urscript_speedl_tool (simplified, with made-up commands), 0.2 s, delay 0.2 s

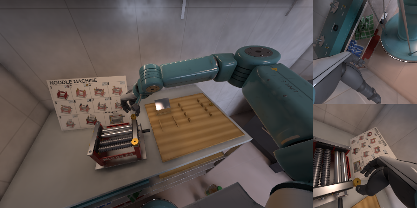R -111 358 326, 0 100 0, -84 0 55, 37, tips 15 21 124, 24 73 125, 7 73 125. L -308 750 -227, -14 89 -44, 6 -43 -90, 96, tips 15 12 123, 21 -106 124, 4 -106 125. Base. Head -17 43. Camera 1360, 0 69 73, 100 0 0

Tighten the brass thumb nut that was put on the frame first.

right: speedl(in_tool([0.004, -0.003, 0.000, 0.00, 0.00, 0.00]), a=5)
right: rq_move(155)
right: set_thumb([0.000, 0.000, 0.000])
right: set_index([0.000, 0.000, 0.000])
right: set_middle([0.000, 0.000, 0.000])
left: speedl(in_tool([0.000, 0.000, 0.000, 0.00, 0.00, 0.00]), a=5)
left: rq_move(0)
left: set_thumb([0.000, 0.000, 0.000])
left: set_index([0.000, 0.000, 0.000])
left: set_middle([0.000, 0.000, 0.000])
set_base([0.000, 0.000, 0.00])
set_head([0.00, 0.00])
